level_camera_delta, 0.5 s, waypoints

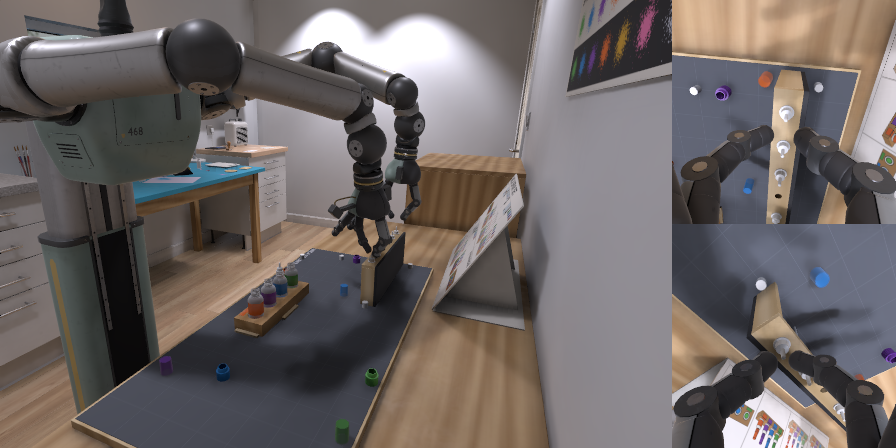R 84 295 788, 10 98 16, -60 -7 80, 8, tips 0 -14 144, 23 102 129, 0 11 145, -23 102 129. L 171 271 994, -6 100 1, 92 6 -38, 15, tips 0 17 145, 23 -100 132, 0 -16 147, -23 -100 132. Base. Camera 440, 1 29 96, 100 -2 0

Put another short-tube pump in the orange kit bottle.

R500506500500500499504t500499501i500502499m500503502r500501499 L500500500500500500499t500500500i500497497m500500500r500497497 B500500500
